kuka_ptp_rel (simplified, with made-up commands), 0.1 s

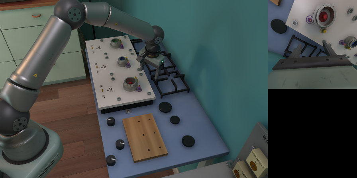R joints 7 47 -26 80 32 59 -36, 616 -223 121, 8 11 -99, 12 99 12, 76. Torso joints 558. Base. Camera -192 -582 854, 63 35 -69, 48 -88 0

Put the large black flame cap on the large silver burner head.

PTP_REL {A1 0.14, A2 0.37, A3 -2.57, A4 0.71, A5 0.77, A6 0.02, A7 1.17}
SET_torso({t1 -0.8})
